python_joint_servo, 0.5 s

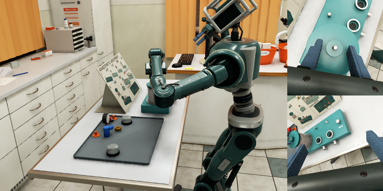R joints 19 68 50 140 -71 107 57, 287 -315 333, 67 32 -67, 4 -92 -39, 110. L joints 70 48 -56 121 -91 76 -2, 426 85 189, 21 -56 -80, -94 -35 -1, 46. Torso joints 426. Base. Camera -91 1487 659, 37 -86 -35, -93 -38 -4
right.servo_j([0.325, 1.186, 0.875, 2.444, -1.237, 1.873, 1.002])
right.gripper.move(0.110)
left.servo_j([1.214, 0.843, -0.971, 2.104, -1.597, 1.331, -0.037])
left.gripper.move(0.046)
torso.move(0.426)
base.move(0.000, 0.000, 0.000)

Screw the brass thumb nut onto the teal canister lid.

right.servo_j([0.326, 1.187, 0.874, 2.444, -1.237, 1.872, 1.002])
left.servo_j([1.331, 0.918, -0.920, 2.079, -1.526, 1.478, 0.111])
left.gripper.move(0.056)
